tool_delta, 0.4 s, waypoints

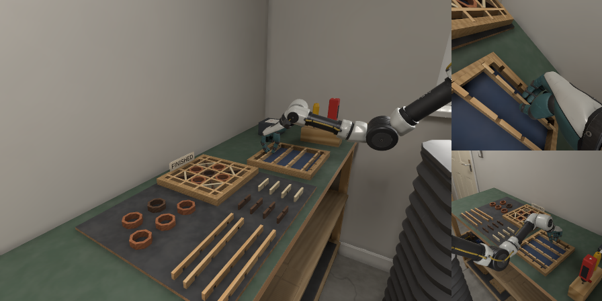R 191 438 1113, 2 100 9, -90 -2 44, 12, tips 15 36 125, 19 64 126, 2 61 126, -10 40 66, -21 39 59. Base. Camera 469, -1 36 93, 100 2 0

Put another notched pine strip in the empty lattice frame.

R499500494500500500502t500500500i500498500m500504501r500500500l500500500 B500500500
